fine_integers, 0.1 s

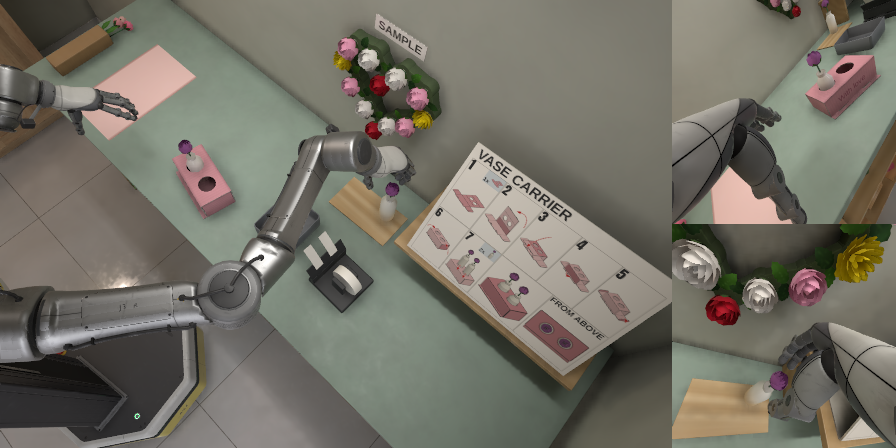R 798 -559 1006, -1 1 -100, 86 -52 -1, 56, tips 13 15 134, 25 87 135, 6 87 135, -11 87 131. L 547 156 943, 8 -6 -99, -81 57 -10, 104, tips 8 19 130, 26 -127 128, 6 -132 132, -14 -129 126. Base. Camera 298 -764 1930, 33 23 -91, 57 -82 0
79832,-55919,100608,-27259,-15392,1,5580,1270,1476,13405,2504,8653,13540,620,8698,13545,-1116,8699,13120,54657,15567,94309,-14253,27432,-1405,10370,766,1858,12980,2608,-12741,12822,595,-13174,13218,-1370,-12910,12573,0,0,0

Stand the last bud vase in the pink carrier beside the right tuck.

80983,-58670,100024,-27393,-15355,23,5605,1292,1527,13397,2499,8588,13539,618,8704,13544,-1114,8669,13122,54685,15556,94288,-14254,27440,-1419,10321,805,1856,12995,2620,-12922,12761,595,-13155,13220,-1387,-12876,12642,0,-2,-4
